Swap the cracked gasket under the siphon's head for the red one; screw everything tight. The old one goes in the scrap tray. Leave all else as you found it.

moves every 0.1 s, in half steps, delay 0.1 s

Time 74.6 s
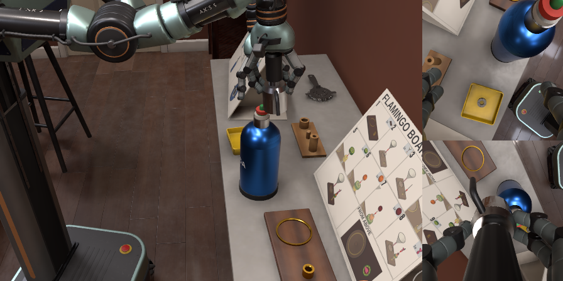C536 R535618466509600500409508541045t500468646i512531646m488530646e453585467 L534645506509592463409493459118t500567646i512432647m488432646e457617552

R483500538501490507500 L473556500448506478500t500501500
R483504538501488507500 L471558499448506478500
R484502537499488506500 L472556497449506476500
R483500534499490506500 L472560497447506475500
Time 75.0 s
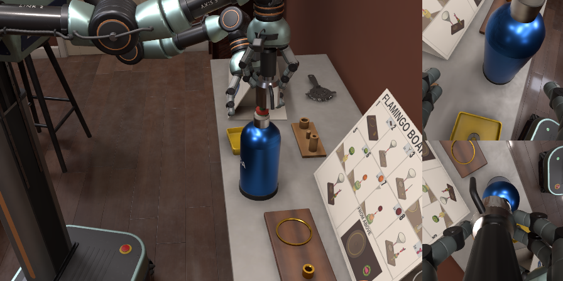C536 R532619474503600500406503534045t500468646i512531646m488530646e453583471 L529657505520570432406494466122t500570646i512431646m488431647e442636563

R486498522500494504500 L474554498451506477500
R491498509 L476552499455506479500
L483542498463504484500
L487530498472502488500
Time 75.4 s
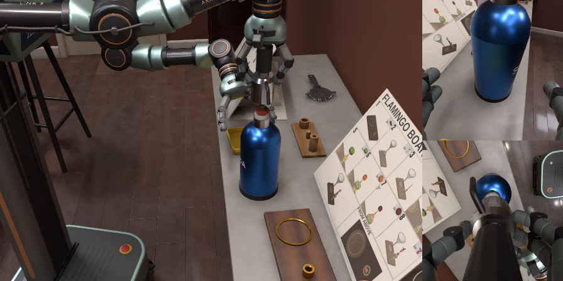C536 R531620479500600500404500529045t500468646i512531646m488530646e453581474 L524668504526539412404498472122t500570646i512431646m488431647e431644573

L492514498483502494500
hold
hold
hold
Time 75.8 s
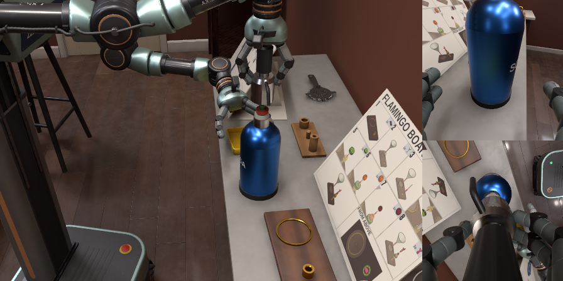C536 R531620478500600500404500529045t500468646i512531646m488530646e453581474 L523672504526526407404500473122t500570646i512431646m488431647e430645575

hold
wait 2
R494496499 L498496495
L499496493
hold
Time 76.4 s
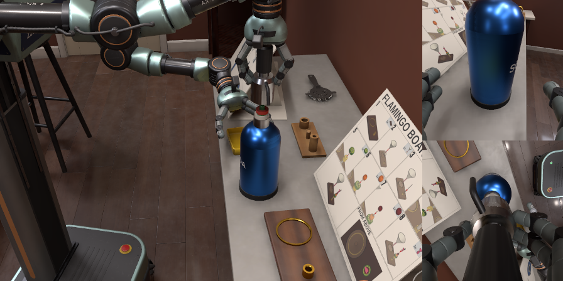C536 R531620478500600500404500529045t500468646i512531646m488530646e453582474 L523672503526526407404500473122t500570646i512431646m488431647e430645575

L498498499
hold
Lt500499500i500501500m500501500
R494500499 L501500489t500497501i500503501m500503501
R494504499 L506506470t500489502i500509502m500509502
R495506497498500499500 L512512446t500496501i500503501m500503501
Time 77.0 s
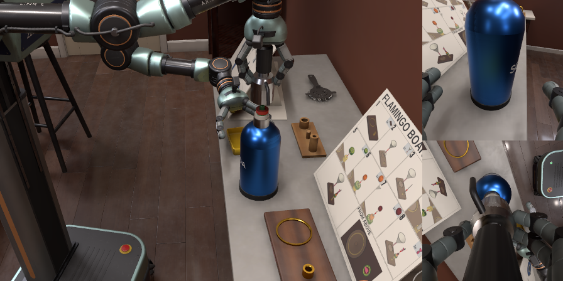C536 R531620478500600500404500529045t500468646i512531646m488530646e453582474 L523673502526526407404500473120t500569646i512432647m488432647e431644574

R495506497 L518518429t500490502i500508502m500508502
R495506497 L519518422t500501500i500500499m500500499
R494508499501500498500 L518516424t500494501i500506501m500506501
R494506499 L514514437t500507497i500495498m500495498
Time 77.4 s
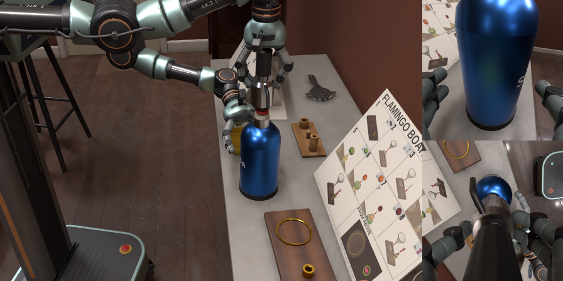C536 R530622478500600499404500529045t500468646i512531646m488530646e453584474 L527676489526525407404500473104t500560648i512439648m488439648e438639565

R493506501 L510510454t500505498i500497499m500497499
R493506501498500499500 L505506473t500496498i500505499m500504499
R495508502 L499500488t500487499i500510499m500510499
R496508500 Li500510499m500510499
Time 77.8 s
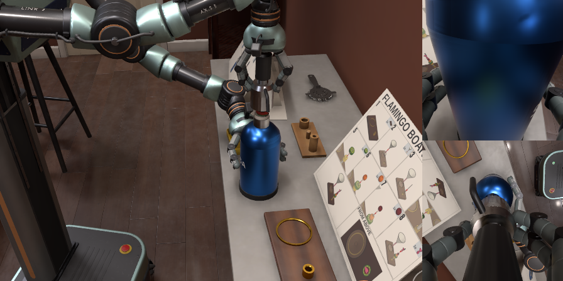C536 R530625478501600499404501529045t500468646i512531646m488530646e452587474 L530679479526525407404500473108t500563646i512438647m488438647e447631559

R496512500 Lt500500499i500511500m500511500
R494516499 Lt500498501i500503501m500503501
R493518501 Lt500486502i500511501m500510501
R495516502 Lt500472500i500517500m500516500
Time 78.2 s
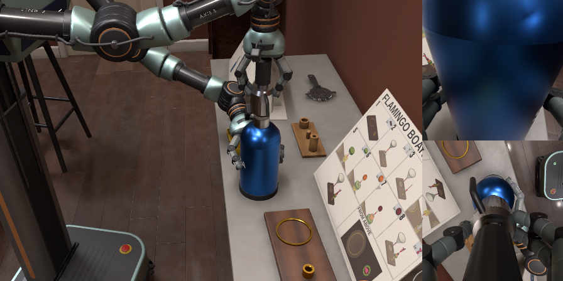C536 R530628478501600499404501529045t500468646i512531646m488530646e452589474 L531680478526526407404500473095t500559645i512447647m488446647e447631559

R495516502 Lt500471499i500519500m500519500
R496518500 Lt500469498i500523499m500522499
R496516500 Lm500523499
R494510499
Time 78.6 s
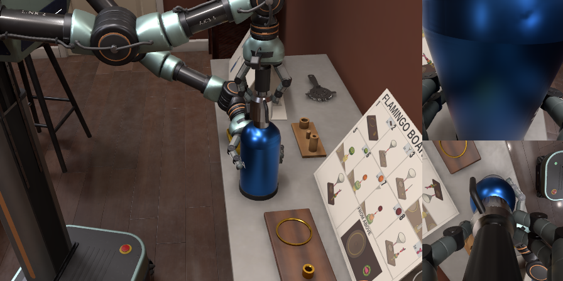C536 R530632478501600499404501529045t500468646i512530646m488530646e452591474 L530679478526526407404500473092t500556646i512447647m488446647e447631559

R493504501
hold
Rt500526491
R495502502500500500500
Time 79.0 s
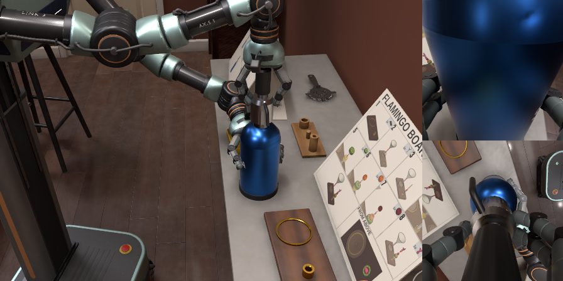C536 R530633478501600499404502529045t500468646i512530646m488530646e451591474 L530679478526526407404500473092t500556646i512447647m488447647e447631559

hold
hold
L497494501
hold
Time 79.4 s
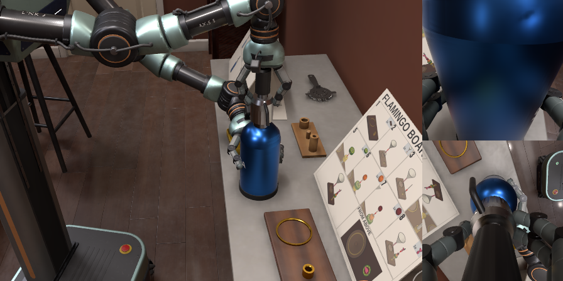C536 R531633478501600499404502529045t500468645i512530646m488530646e451591474 L530679478526526407404500473092t500556646i512447647m488447647e447631559

hold
R492502503500510500500
R492502503502522501500
R492504503502528501500 L496492503
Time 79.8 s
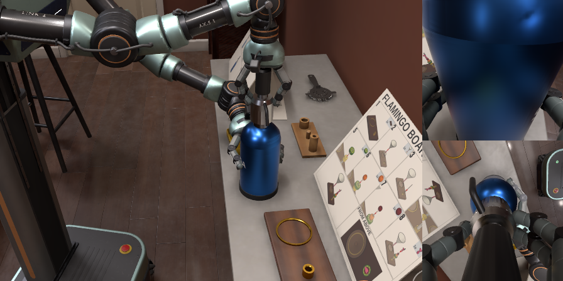C536 R531633478501600499406502533045t500468645i512530646m488530646e451591474 L530679478526526407404500473092t500556646i512447647m488447647e447631559

R493504501501536503500
R492504503501564503500 L497494501
R490504502502592501500
R490504502500610500500
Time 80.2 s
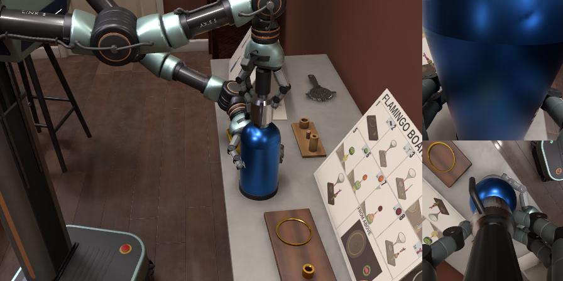C536 R531633478500600500423500564045t500468645i512530646m488530646e452590474 L530679478526526407404500473092t500556646i512447647m488447647e447631559

R492504503500610500500
R492504503501614503500
R492504503502612501500
R492504503502614501500
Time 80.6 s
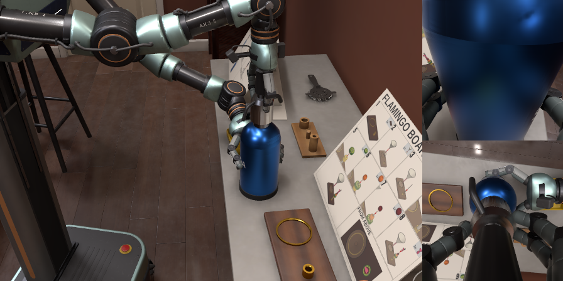C536 R530634478500600500491500600045t500468645i512530646m488530646e451591474 L530679478526526407404500473092t500556646i512447647m488447647e447631559

R492502503500612500500
R493502501500610500500
R493502501502612501500
R493502501502612501500
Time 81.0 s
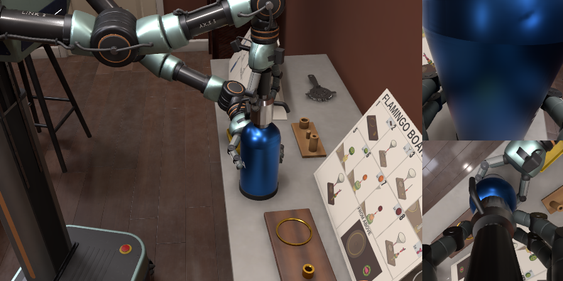C536 R530634478500600499563500577045t500468645i512530646m488530646e451591474 L530679478526526407404500473092t500556646i512447647m488447647e447631559

R493502501500612500500
R493502501500612500500
R493502501500612500500
R493502501500614500500
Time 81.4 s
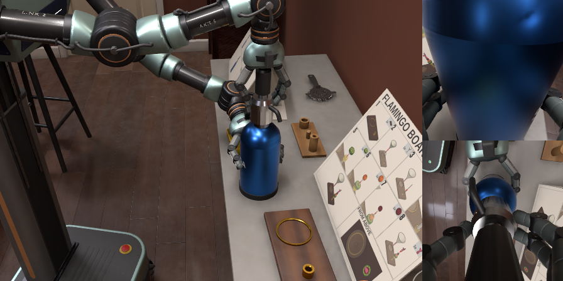C536 R530634478500600500598500520045t500469645i512530646m488530646e451591474 L530679478526526407404500473092t500556646i512447647m488447647e447631559

R493502501500614500500
R493502501500614500500
R493502501500614500500
R494502499500612500500
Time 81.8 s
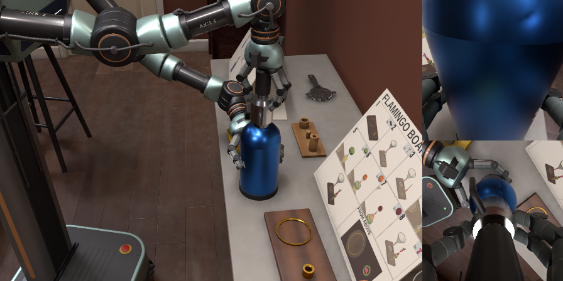C536 R530634478500600500576500435045t500469645i512531646m488530646e451591474 L530679478526526407404500473092t500556646i512447647m488447647e447631559

R494502499500610500500
R492502498500614500500
R491502500500612500500
R491502500500612500500
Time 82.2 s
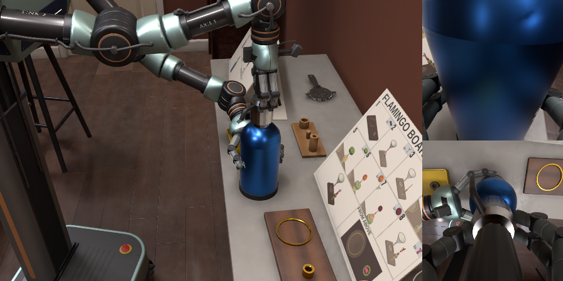C536 R530634478500600500518500402045t500469645i512531646m488530646e452591474 L530679478526526407404500473092t500556646i512447647m488447647e447631559

R491502500500612500500
R491502500499612502500
R491504500499612502500t500519495i500484496m500485496
R493504501500612500500t500507499i500495499m500495499
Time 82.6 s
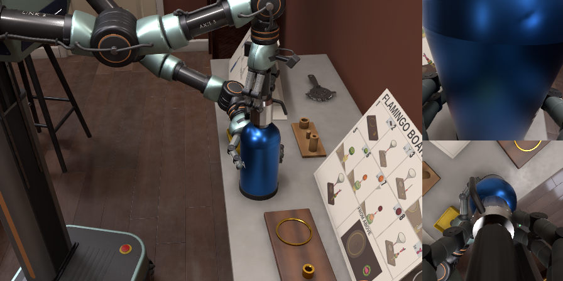C536 R530634478500600500436500423045t500469645i512530646m488530646e451591474 L530679478526526407404500473092t500556646i512447647m488447647e447631559

R491502500500606500500t500499500i500501500m500501500
R491502500500570500500t500498500i500502500m500502500
Rt500498500i500504500m500504500
Rt500498500i500505500m500505500
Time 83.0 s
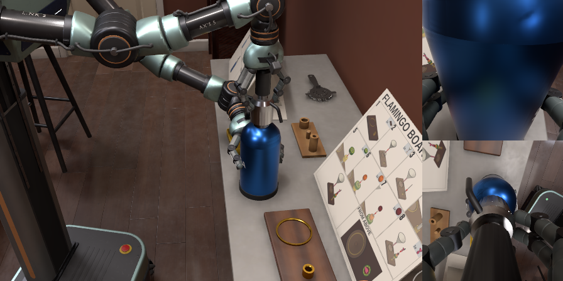C536 R530634478501600500404500473050t500465645i512532646m488531646e451592474 L530679478526526407404500473092t500556646i512447647m488447647e447631559

Rt500495500i500506500m500507500
Rt500495500
Ri500503501
R496482500t500499500
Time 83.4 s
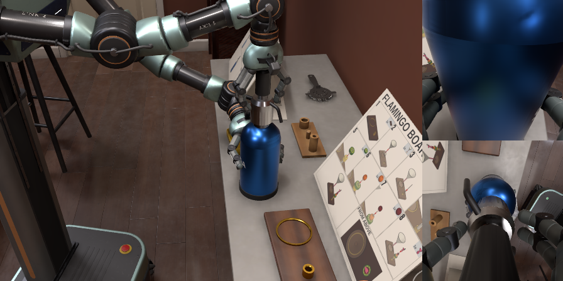C536 R530635478500600500404500473061t500460645i512538646m488538646e451592474 L530679478526526407404500473092t500556646i512447647m488447647e447631559

R496452500
R495440502500482500500
R495460502500442500500
R495486502500408500500
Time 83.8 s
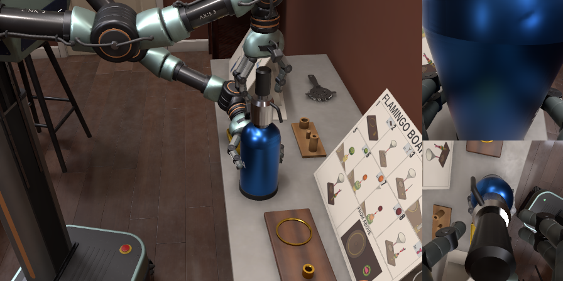C536 R530628478500600500405500469062t500459645i512539647m488539646e452588474 L530679478526526407404500473092t500556646i512447647m488447647e447631559

R496498500500394500500
R496498500500392500500
R494498499500392500500
R494498499500390500500
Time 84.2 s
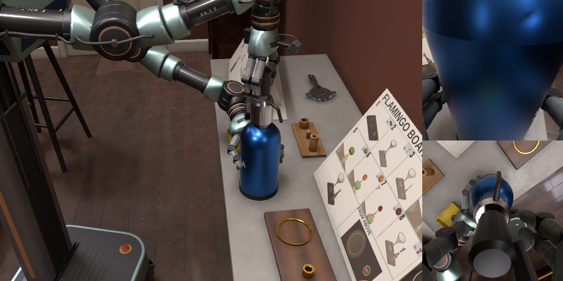C536 R530626478500600500455500411062t500459645i512539647m488539646e452587474 L530679478526526407404500473092t500556646i512447647m488447647e447631559

R496498500500390500500
R495498502500390500500
R495498502500394500500
R493498501500390500500
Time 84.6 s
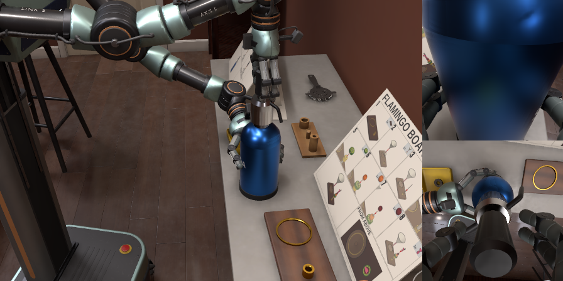C536 R530626478500600500530500405062t500459645i512539647m488539646e452587474 L530679478526526407404500473092t500556646i512447647m488447647e447631559

R496496500500392500500
R496498500500390500500
R496498500500392500500
R494498499500394500500
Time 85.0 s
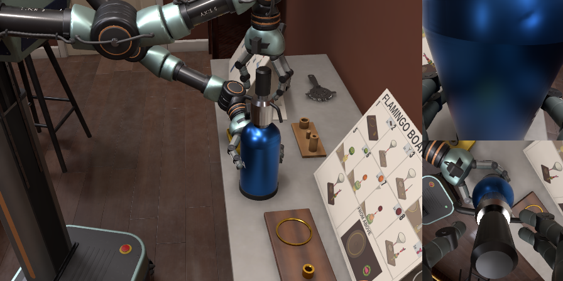C536 R530626478500600500588500453062t500459645i512539647m488539646e452587474 L530679478526526407404500473092t500556646i512447647m488447647e447631559

R494496499500392500500
R493498501500392500500
R495498502500394500500
R495498502500390500500
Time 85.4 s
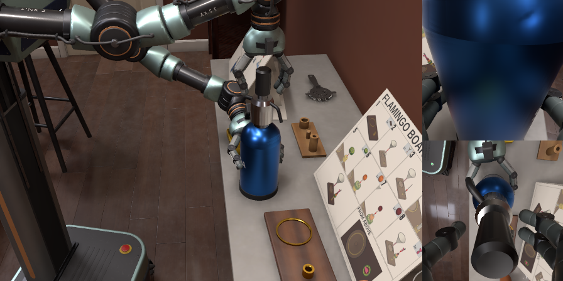C536 R530626478500600500597500526062t500459645i512539647m488539646e452587474 L530679478526526407404500473092t500556646i512447647m488447647e447631559

R496496500500390500500
R494510499500410500500
R494536499500450500500
R493548501t500508500i500492500m500493501
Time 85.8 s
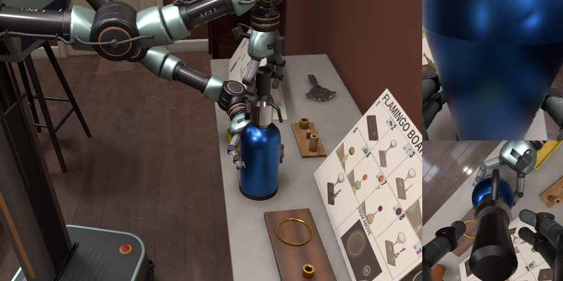C536 R530628478500600500559500581062t500459645i512539647m488539646e452587474 L530679478526526407404500473092t500556646i512447647m488447647e447631559

R496532500t500512500i500488500m500488501
R496512500t500512500i500488500m500488500
R496500500t500505499i500496499m500496499
Rt500514496i500491497m500490497
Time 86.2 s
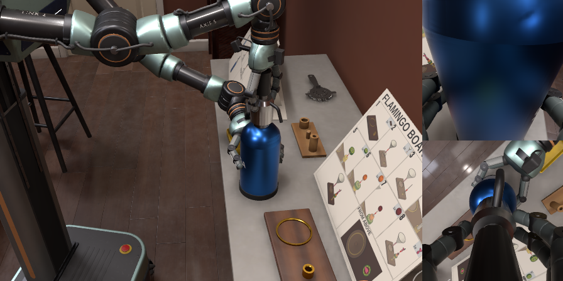C536 R530634478500600500557500582047t500467646i512531647m488532647e452591474 L530679478526526407404500473092t500556646i512447647m488447647e447631559

Rt500523492i500483495m500483495
Rt500526492i500481495m500481495
R495498502500520500500t500527491i500480494m500479494
R495498502500560500500
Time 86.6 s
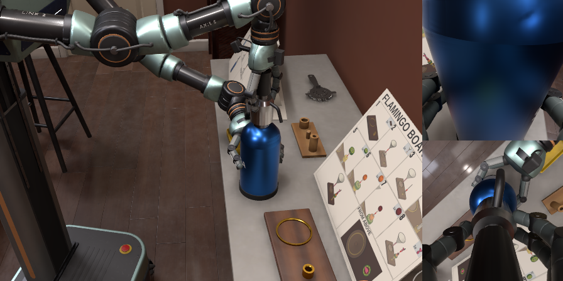C536 R530634478500600500557500582045t500469645i512530646m488531646e451591474 L530679478526526407404500473092t500556646i512447647m488447647e447631559

R495498502500592500500
R496498500500604500500i500480495
R496498500500610500500
R494498499498608499500
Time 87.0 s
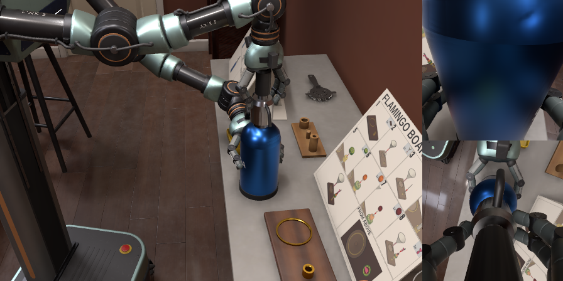C536 R530634478499600500595500532044t500469645i512530646m488531646e452591474 L530679478526526407404500473092t500556646i512447647m488447647e447631559

R494498499498610499500
R494498499500610500500
R494498499500606500500
R492498498500606500500
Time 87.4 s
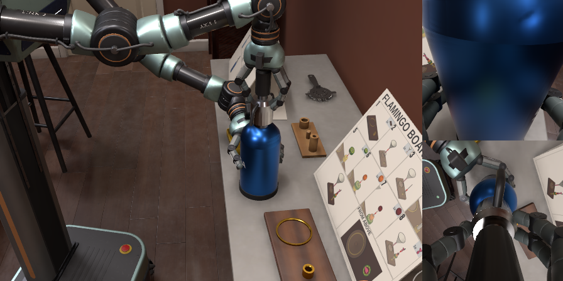C536 R530634478500600500590500457044t500469645i512530646m488531646e452591474 L531679478526526407404500473092t500556646i512447647m488447647e447631559

R492498498500608500500
R492498498500608500500
R492498498500608500500
R492498498500608500500
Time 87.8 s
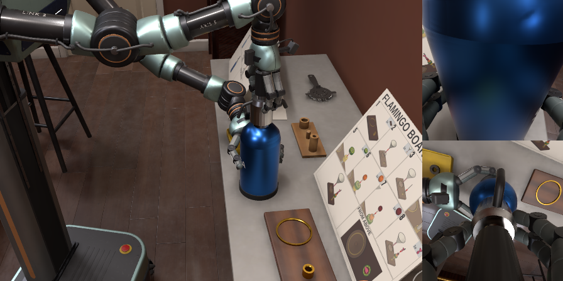C536 R530634478500600500534500406044t500469645i512530646m488531646e451591474 L530679478526526407404500473092t500556646i512447647m488447647e447631559

R491498500500608500500
R491498500500610500500
R491498500499606502500
R493498501499608502500
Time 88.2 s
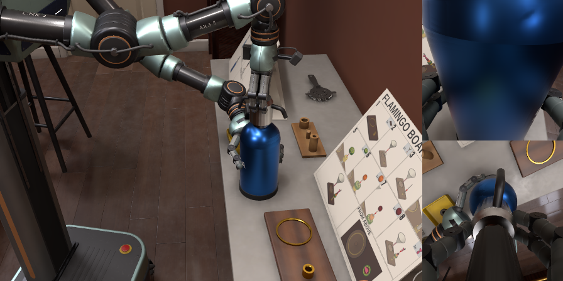C536 R530634478501600500459500409044t500469645i512530646m488531646e451592474 L530679478526526407404500473092t500556646i512447647m488447647e447631559

R493498501500608500500t500515497i500489498m500488498
R493498501500610500500t500501500i500499500m500499500
R490498502500588500500t500499500i500501500m500501500
R490498502500550500500t500498500i500503500m500503500
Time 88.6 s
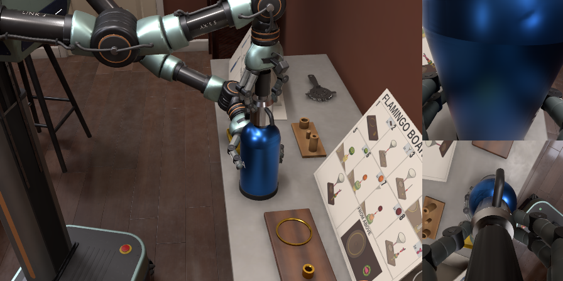C536 R531634478500600500412500453046t500468645i512530646m488531647e451591474 L530679478526526407404500473092t500556646i512447647m488447647e447631559

Rt500498500i500504500m500504500
Rt500495500i500507500m500507500
Rt500495500
Rt500495500
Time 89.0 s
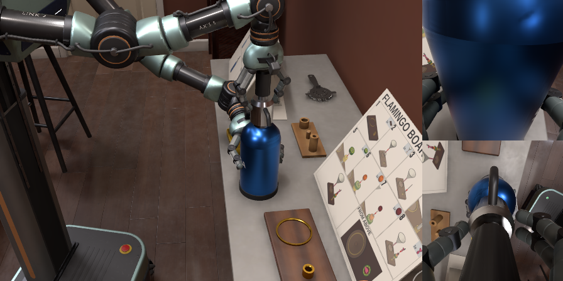C536 R530635478500600500404500473057t500462646i512536647m488536647e451592474 L531679478526526407404500473092t500556646i512447647m488447647e447631559

R496494500t500498500
R496470500
R496444500500496500500
R495448502500458500500
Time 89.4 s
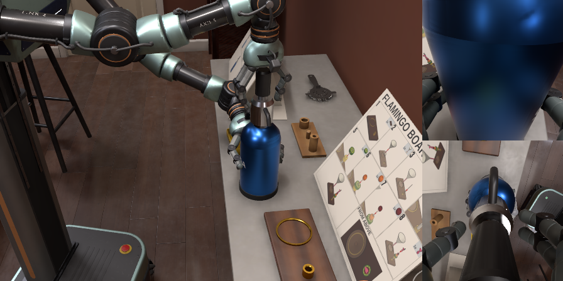C536 R530631478500600500404500473062t500459646i512538646m488539646e451591474 L531679478526526407404500473092t500556646i512447647m488447647e447631559

R495476502500414500500
R493496501500388500500
R494498499500384500500
R494498499500384500500
